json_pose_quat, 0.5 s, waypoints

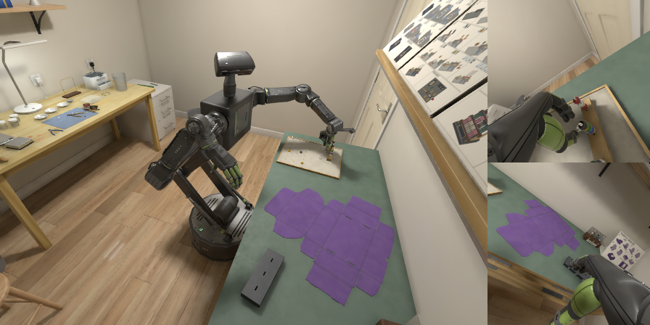R 256 -441 251, 0 0 -100, 100 0 0, 96, tips 15 -12 123, 21 106 124, 4 106 125, -13 107 122, -28 104 102. L 535 337 58, 0 1 -100, 29 -96 -1, 22, tips 15 -28 124, 23 -66 125, 7 -66 126, -10 -40 66, -21 -39 59. Base. Camera 588 -1036 835, -32 73 -60, 89 45 6
{"right": {"position": [0.256, -0.441, 0.251], "rotation": [0.001, -0.707, -0.707, 0.000], "gripper": 0.096, "thumb": [0.015, -0.012, 0.123], "index": [0.021, 0.106, 0.124], "middle": [0.004, 0.106, 0.125], "ring": [-0.013, 0.107, 0.122], "little": [-0.028, 0.104, 0.102]}, "left": {"position": [0.535, 0.337, 0.058], "rotation": [0.004, -0.989, -0.147, -0.002], "gripper": 0.022, "thumb": [0.015, -0.028, 0.124], "index": [0.023, -0.066, 0.125], "middle": [0.007, -0.066, 0.126], "ring": [-0.010, -0.040, 0.066], "little": [-0.021, -0.039, 0.059]}, "base": [0.000, 0.000, 0.000]}

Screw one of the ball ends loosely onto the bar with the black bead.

{"right": {"position": [0.256, -0.441, 0.250]}, "left": {"position": [0.535, 0.337, 0.023], "gripper": 0.023, "ring": [-0.010, -0.041, 0.066]}}
